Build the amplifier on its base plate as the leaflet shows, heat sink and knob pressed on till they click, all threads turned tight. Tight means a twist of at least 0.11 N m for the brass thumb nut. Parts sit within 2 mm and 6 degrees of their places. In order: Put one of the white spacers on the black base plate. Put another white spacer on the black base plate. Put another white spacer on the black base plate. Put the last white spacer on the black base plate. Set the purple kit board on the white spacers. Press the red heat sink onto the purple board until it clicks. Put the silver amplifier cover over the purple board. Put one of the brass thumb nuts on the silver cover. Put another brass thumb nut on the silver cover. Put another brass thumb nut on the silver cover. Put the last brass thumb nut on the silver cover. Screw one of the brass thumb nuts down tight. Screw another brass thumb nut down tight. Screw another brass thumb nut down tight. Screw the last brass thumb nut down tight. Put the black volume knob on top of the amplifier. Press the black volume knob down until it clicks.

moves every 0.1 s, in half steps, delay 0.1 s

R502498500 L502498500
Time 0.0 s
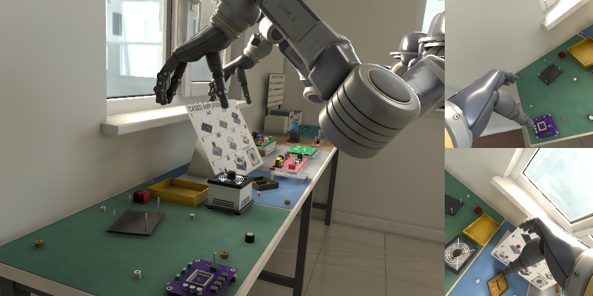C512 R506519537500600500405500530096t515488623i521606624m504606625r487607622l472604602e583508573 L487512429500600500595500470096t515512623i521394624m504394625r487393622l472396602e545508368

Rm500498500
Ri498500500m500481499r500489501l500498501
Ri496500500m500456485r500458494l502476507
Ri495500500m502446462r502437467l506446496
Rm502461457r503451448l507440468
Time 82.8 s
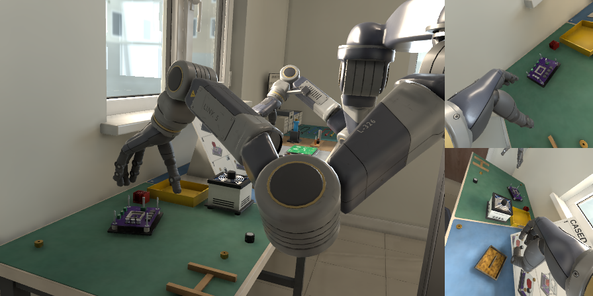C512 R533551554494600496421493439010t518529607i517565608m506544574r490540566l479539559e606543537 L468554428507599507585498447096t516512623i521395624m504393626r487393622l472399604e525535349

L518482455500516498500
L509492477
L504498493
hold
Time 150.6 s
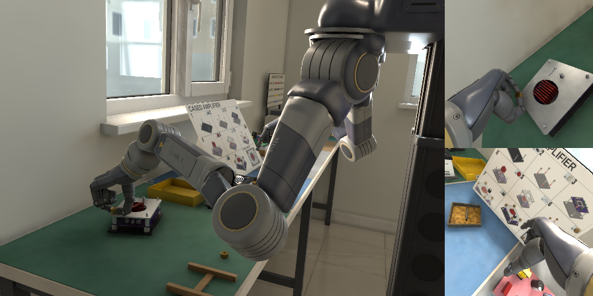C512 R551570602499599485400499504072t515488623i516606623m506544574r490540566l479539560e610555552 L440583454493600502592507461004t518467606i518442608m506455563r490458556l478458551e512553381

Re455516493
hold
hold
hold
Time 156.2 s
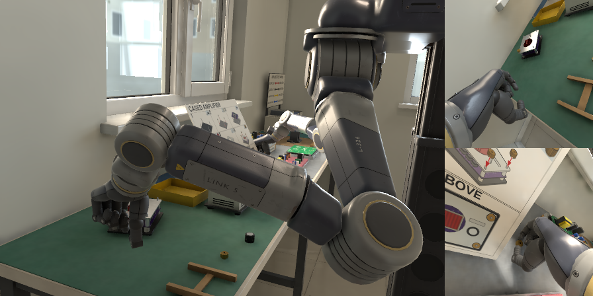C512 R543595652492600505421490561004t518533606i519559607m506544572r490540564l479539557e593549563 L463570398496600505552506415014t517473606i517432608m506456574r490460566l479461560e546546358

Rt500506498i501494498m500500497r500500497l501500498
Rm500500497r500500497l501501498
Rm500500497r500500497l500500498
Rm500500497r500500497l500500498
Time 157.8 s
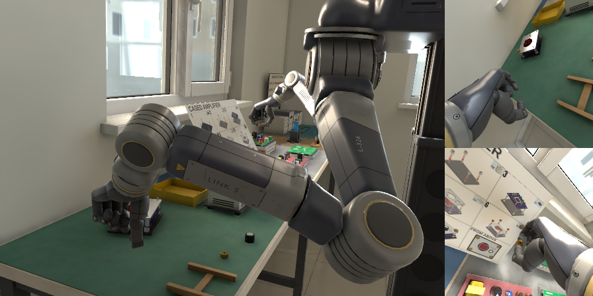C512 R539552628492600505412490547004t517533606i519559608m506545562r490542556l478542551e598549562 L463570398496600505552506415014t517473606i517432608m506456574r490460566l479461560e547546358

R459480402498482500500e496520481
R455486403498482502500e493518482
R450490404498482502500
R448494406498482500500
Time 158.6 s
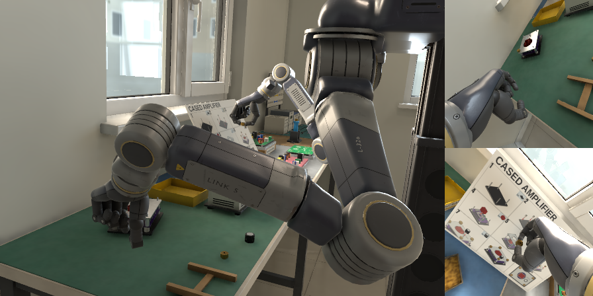C512 R518548588491600502403491524004t517533606i519559608m506545562r490543556l478542551e592556555 L463570397496600505552506415014t517473606i517432608m506456574r490460566l479461560e546546358

R443502411500486502500e477506491
R443502411500486500500e473504492
R441504410500486500500e468502495
R441506412500488502500
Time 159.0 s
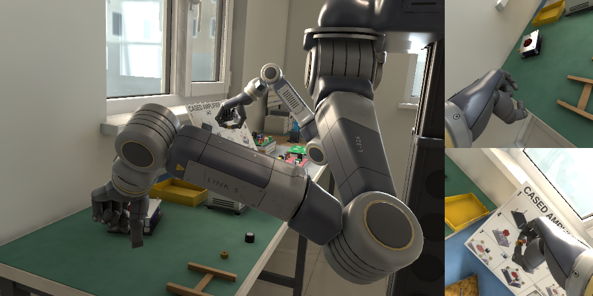C512 R505548567491600501401491513004t517533606i519559608m506545562r490543556l478542551e586557553 L463570397496600505552506415014t517473606i517432608m506456574r490460566l479461560e547546358

R440506414498488500500
R440506414498488500500
R440510414500488502500
R440510414500488502500
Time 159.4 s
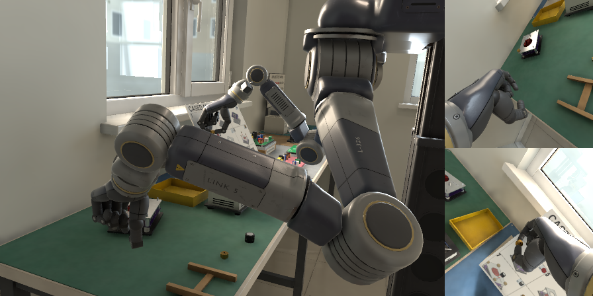C512 R490551545491600500400491503004t517533606i519559608m506545562r490543556l478542551e575556551 L463570397496600505552506415014t517473606i517432608m506456574r490460566l479461560e546546358

R440510416500490502500
R439512418500492502500e450484496
R438514416500490500500
R438516416500492500500
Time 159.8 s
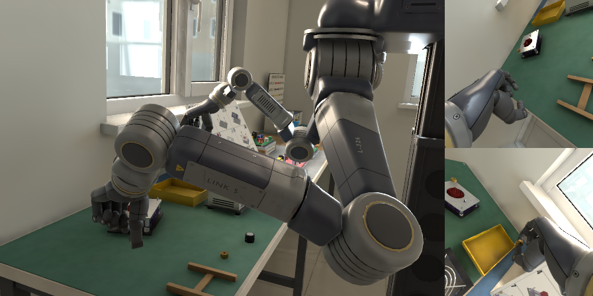C512 R476554525491600499401491495004t517533606i519559608m506545562r490543556l478542551e563553550 L463570397496600505552506415014t517473606i517432608m506456574r490460566l479461560e547546358

R437518418500494502500
R439518418500494502500
R439520420500494502500
R437524422500494502500e447478471
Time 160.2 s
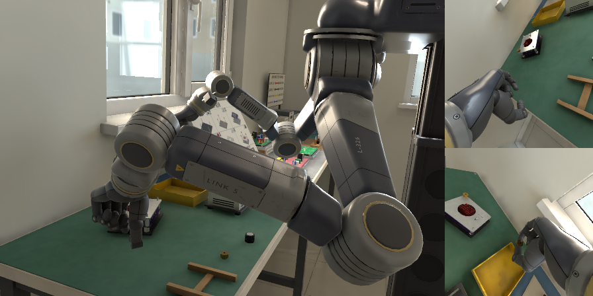C512 R461558507491600499401491490004t517533606i519559608m506545562r490543556l478542551e550549544 L463570397496600505552506415014t517473606i517432608m506456574r490460566l479461560e547546358

R439530422500496502500e450476467
R438534424500498502500e453478462
R443542431500498502500
R449552440
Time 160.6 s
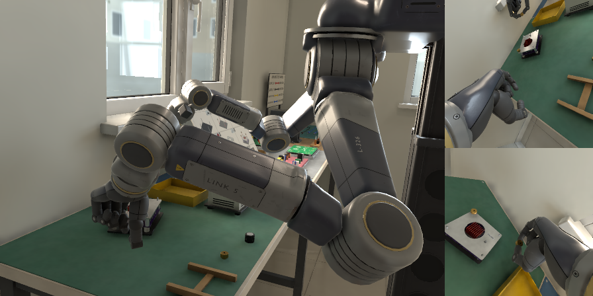C512 R447566489492600499401491487004t517533606i519559608m506545562r490543556l478542551e539544535 L463570397496600505552506415014t517473606i517432608m506456574r490460566l479461560e547546358

R464552458
R482544478
R495528495
R502512502
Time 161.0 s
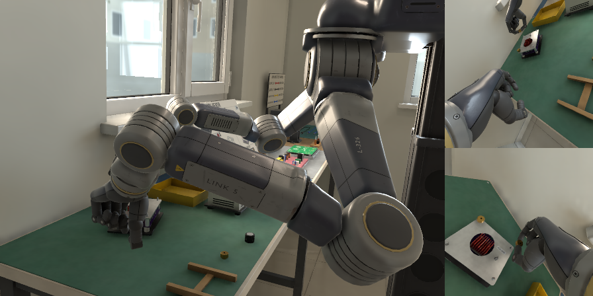C512 R442576482491600499401491487004t517533606i519559608m506545562r490543556l478542551e537544529 L463570397496600505552506415014t517473606i517432608m506456574r490460566l479461560e547546358

R502502502
hold
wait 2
R504498503
R505498503
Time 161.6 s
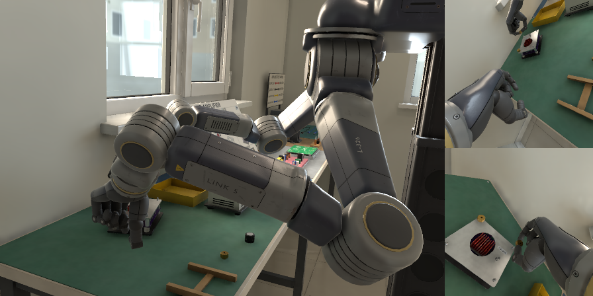C512 R442576482491600499401491487004t517533606i519559608m506545562r490543556l478542551e537544529 L463570397496600505552506415014t517473606i517432608m506456574r490460566l479461560e547546358

R505498503
hold
hold
hold
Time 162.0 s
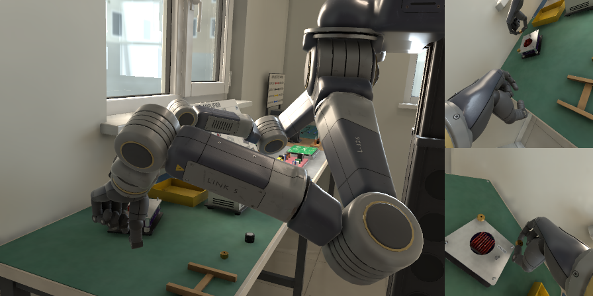C512 R442576483491600499401491487004t517533606i519559608m506545562r490543556l478542551e537544530 L463570397496600505552506415014t517473606i517432608m506456574r490460566l479461560e547546358

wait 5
R500506500502500500500
R500514500506500499500
R502518500
R502518502
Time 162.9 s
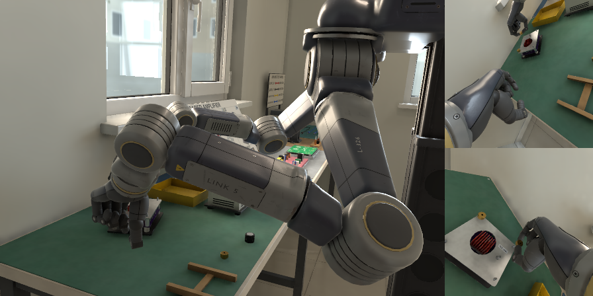C512 R442579483491600501401492487004t517533606i519559608m506545562r490543556l478542551e537544529 L463570397496600505552506415014t517473606i517432608m506456574r490460566l479461560e547546358

R502516502
R502510500
R504510501
R504510501
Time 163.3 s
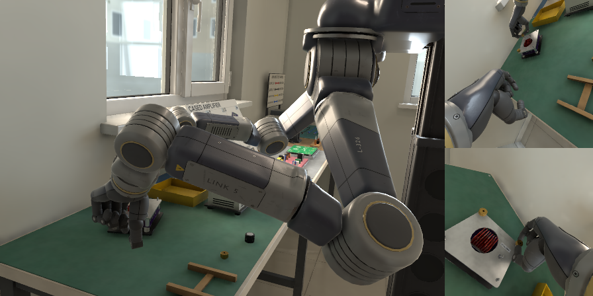C512 R442582483491600501401492487004t517533606i519559608m506545562r490543556l478542551e538545528 L463570397496600505552506415014t517473606i517432608m506456574r490460566l479461560e547546358

hold
R502500500
hold
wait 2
Le493524523
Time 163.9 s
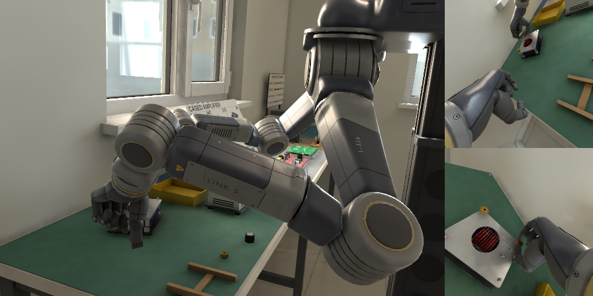C512 R442583483491600501401491487004t517533606i519559608m506545562r490543556l478542551e538546528 L463570397496600505552506415014t517473606i517432608m506456574r490460566l479461560e547546358

Le486546546
L502498502e483548552
Le481540551
Le479536551
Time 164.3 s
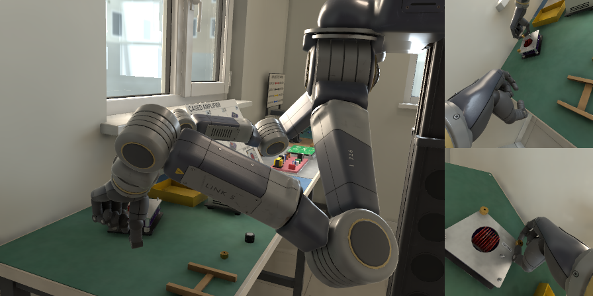C512 R442583483491600501401491487004t517533606i519559608m506545562r490543556l478542551e538546528 L463570398496600505552507415014t517473606i517432608m506456574r490460566l479461560e543556369

Le479532551
Le478526548
Le479522545
Le479518543
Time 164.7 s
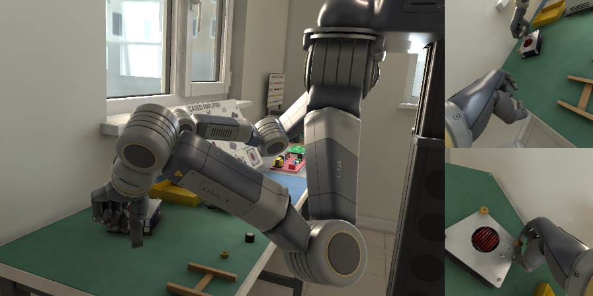C512 R442583483491600501401491487004t517533606i519559608m506545562r490543556l478542551e538546528 L463570397496600505552507415014t517473606i517432608m506456574r490460566l479461560e538562380

Le480516539
hold
hold
hold
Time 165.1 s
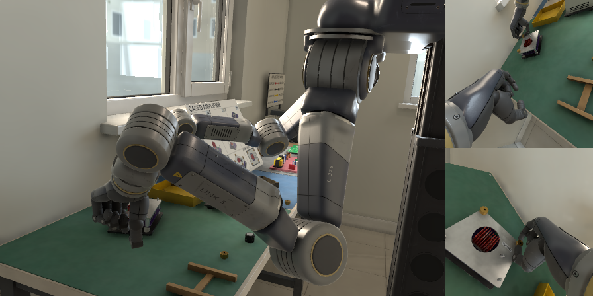C512 R442583483491600501401491487004t517533606i519559608m506545562r490543556l478542551e538546528 L463570397496600505552506415014t517473606i517432608m506456574r490460566l479461560e536564385

Rt500502499i500496498 L509500506500506502500
Rt501500500i500499500 L518502512500516502500
Rt500498500i500501500 L527506520500524500500
R502496500t500497501i500503500 L534508525500530500500
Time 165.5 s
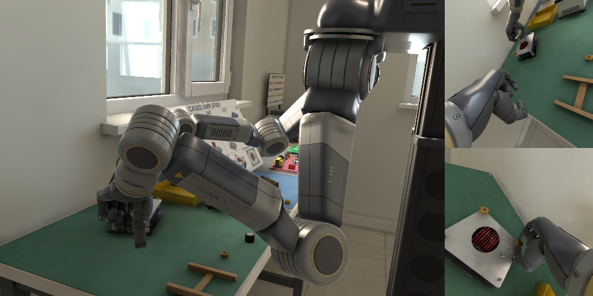C512 R442583483491600501401491487005t518532606i518560608m506545562r490543556l478542551e538546528 L466571400496600505543507410014t517473606i517432608m506456574r490460566l479461560e537564386

R505480503t500496500i500504500 L537508528500534500500
R515462507t499493500i499508500m500499503r500499502l500499501 L537508528500536500500
R541452521t500496500i499506500m500499506r500496504l500499504e519504528 L539510528502536498500e507498493
R569452533r500499505l500499503e537518540 L539510528502536498500e510496490
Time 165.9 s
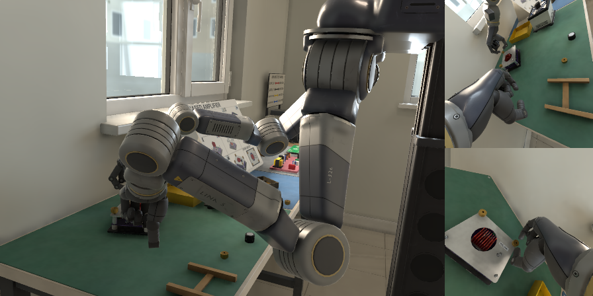C512 R446576485491600501401491487015t517526607i518567608m506544566r490541558l478541553e540546531 L474573406498600507517507402014t517473606i517432608m506456574r490460566l479461560e538565386

R584458540m500500506r500499503l501499505 L539510528500536500500e508496489
R591464543m500500505r500501504l501499504 L537510530500536500500e508494481
R593468544m500499505l501499504 L535510530500534500500e507490475
R593470544r500500503l500500502 L537510528500536498500e507490475
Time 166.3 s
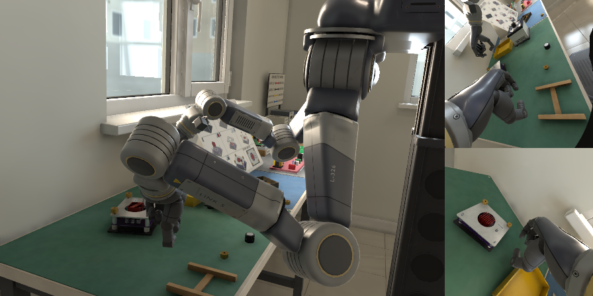C512 R465568494490600501401491487015t517526607i517568608m506544573r490541563l479539558e553553539 L482576413500600507489507401014t517473606i517432608m506456574r490460566l479461560e541564383

R593470544 L539510528502536498500e505490476
R593470544r500500502l500500501 L537510528502536500500e502490478
R593470544r500499501 L537510528500534500500e498490479
R593470544r500499501 L537510528500534498500e495490483
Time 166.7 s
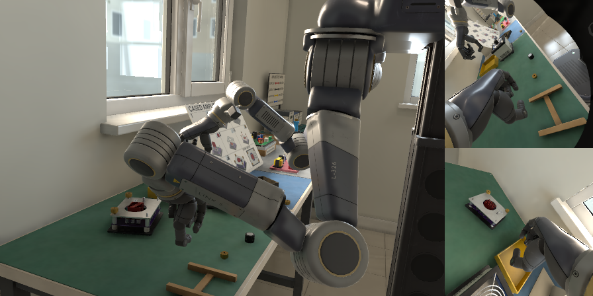C512 R485561504490600501401490487015t517526607i517568608m506543574r490541565l478539560e567560541 L490578419502600507462508408014t517473606i517432608m506456574r490460566l479461560e541561378

R593472544 L537510528502536498500e493490484
R593472544 L537512530500536500500e490486481
R591472543 L537514530500536500500e484484476
R586472540 L537516528500536498500e481482476
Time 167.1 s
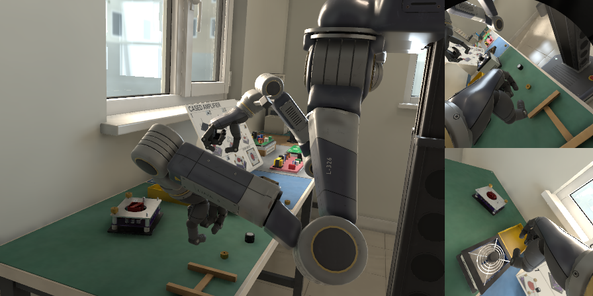C512 R505555514490600501401491487015t517526607i517568608m506543574r490540566l478539560e581565538 L498581426505600506438508422014t517473606i517432608m506456574r490460566l479461560e539558374

R569478533 L536522526500532498500e480482478
R550486525 L532526525502530500500e480482479
R528494512 L521530517502522500500e482482480
L512528509500512500500e486482481
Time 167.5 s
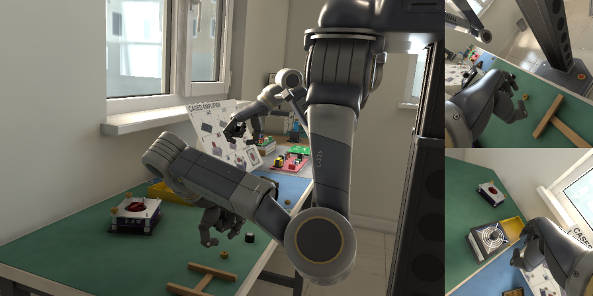C512 R516551519491600501401491487015t517526607i517568608m506543574r490540566l478539560e587566535 L504587431507600505422509438014t517473606i517432608m506456574r490460566l479461560e535554369

R502500500 L507516504e492488488
L502504500
hold
hold
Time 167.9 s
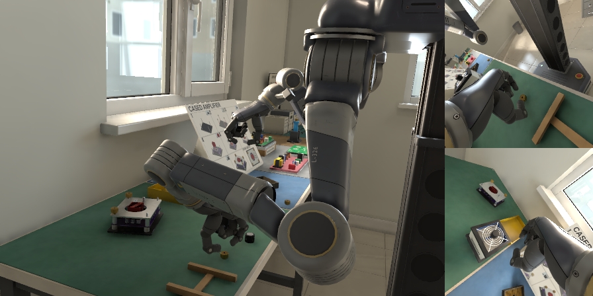C512 R516551520491600501401491487015t517526607i517568608m506543574r490540566l478539560e586566536 L505589431507600505421509439014t517473606i517432608m506456574r490460566l479461560e534553367

L502500500
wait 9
L502508500500500498500e498496498
L502520500502500498500e497492493
L502524500e496492489
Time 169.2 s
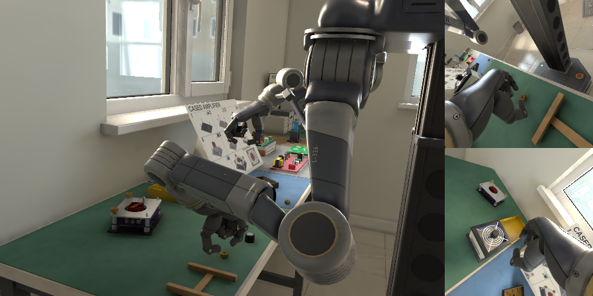C512 R516551520491600501401492487015t517526607i517568608m506543574r490540566l478539560e587566535 L505591432508600506421510439014t517473606i517432608m506456574r490460566l479461560e534552366

L502522498e496492491
hold
L502502500
hold
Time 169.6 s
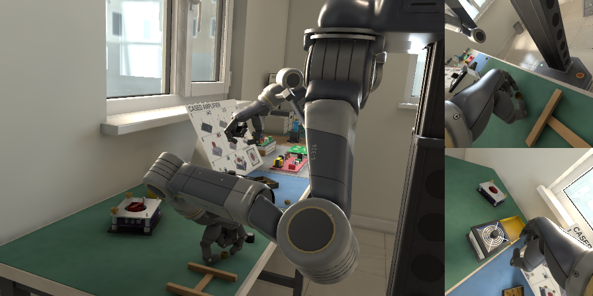C512 R516551520491600501401492487015t517526607i517568608m506543574r490540566l478539560e586566536 L505595432508600506421510439014t517473606i517432608m506456574r490460566l479461560e534551365

hold
Lt500495501i501505500
hold
Lt500496500i501505499
Li500505500
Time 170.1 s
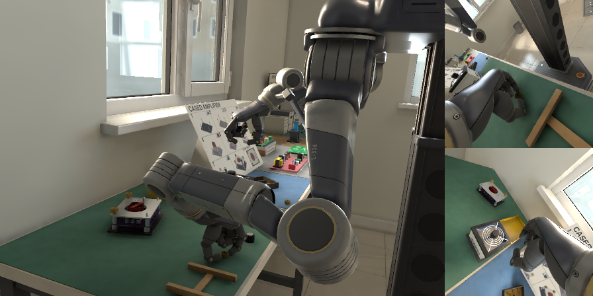C512 R516551520491600501401492487015t517526607i517568608m506543574r490540566l478539560e586566536 L505595432508600506421510439008t517469607i518437608m506456574r490460566l479461560e534551365

Lt500499500i500505500
Lt500498500i500505500
Lt500501500i500501499
Lt500499499i500502498m500500499r500500499l500499499
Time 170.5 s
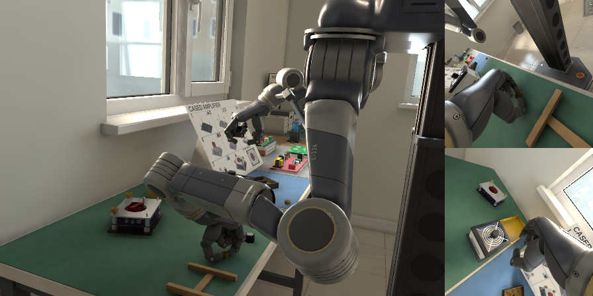C512 R516551520491600501401492487015t517526607i517568608m506543574r490540566l478539560e586566536 L505595432508599506421510439005t517468606i518441608m506456574r490460566l479461560e534551365

Lt501496498i501504497m500500497r500500497l501500498
Lt501495498i501505498l501500497
Lm500500497r500500497l501500497
Lt500495498i501506498m500500497r500500497
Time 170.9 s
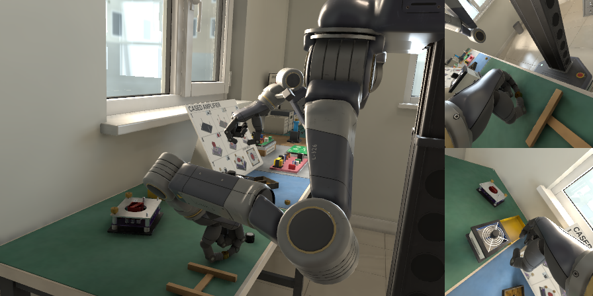C512 R516551520491600501401492487015t517526607i517568608m506543574r490540566l478539560e586566536 L505595432508599506421510439004t518467606i518441607m506456571r490460563l479461556e534551365

Lt500494498m500500497r500500497l500500498
Lm500500497r500500497l500500498
hold
L500488502i501507497m500500497r500499497l500499498e491492494
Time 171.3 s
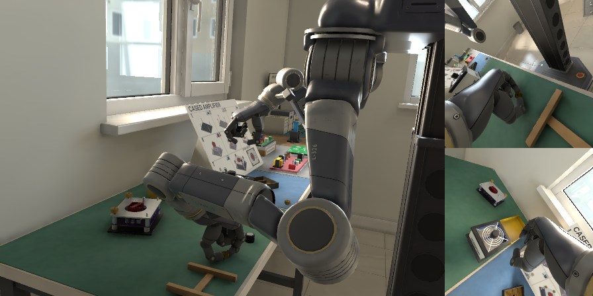C512 R516551520491600501401492487015t517526607i517568608m506543574r490540566l478539560e586566536 L505595432508599506421510439003t518467606i518441608m506456567r491460559l479461554e534551365

L495470503500496500500e477478483
L481460510500486500500m500500497l500499498e473476484
L463460519500474500500m500499498r499499499
L452466525500468500500
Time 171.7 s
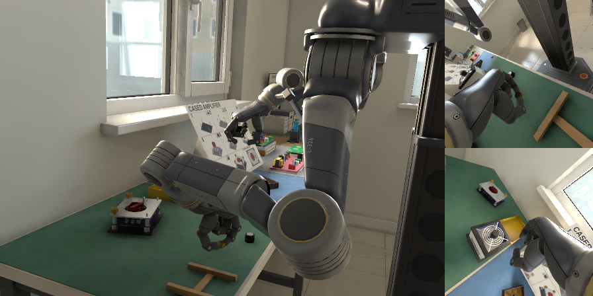C512 R516551519491600501401492487015t517526607i517568608m506543574r490540566l478539560e586566536 L500587434507600507428510431003t518467606i518442608m506456563r490459557l479460552e529547363

L447472528500464500500
L447478528500464500500r500499499l500499499
L447480528500464502500
L447480530500462502500
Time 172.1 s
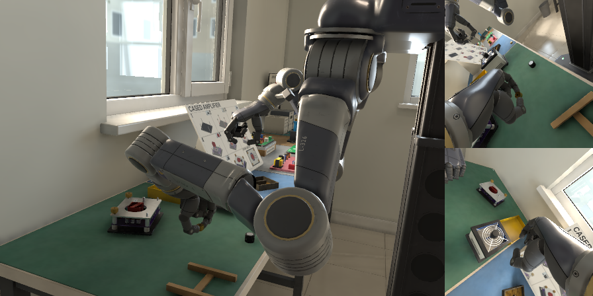C512 R516551520491600501401492487015t517526607i517568608m506543574r490540566l478539560e586566536 L489583439506599508447510416004t518467606i518442608m506455563r490458556l478459551e525548365

L449480530502462502500
L449480528502464502500
L447480528500464500500
L447482528500464500500
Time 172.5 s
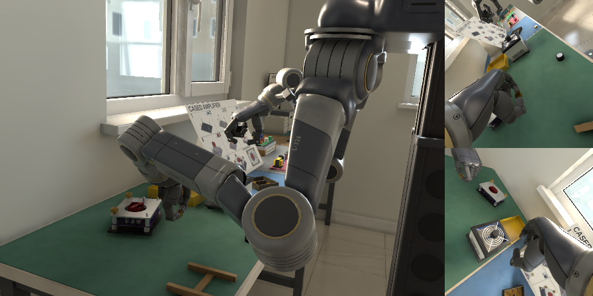C512 R516551520491600501401492487015t517526607i517568608m506543574r490540566l478539560e586566536 L477578446503600509473510404004t518467606i518442608m506455563r490458556l478458551e521549368

L447482528502464502500
L449482528502464502500
L452486527500466502500
L461496521500472502500
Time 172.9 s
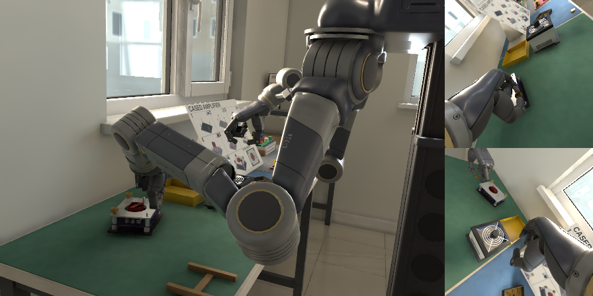C512 R516551520491600501401492487015t517526607i517568608m506543574r490540566l478539560e586566536 L465575452500599510500510401004t518467606i518442608m506455563r490458556l478458551e516548371

L475506513500480502500
L488508508500490500500
R502500498 L497504504
hold
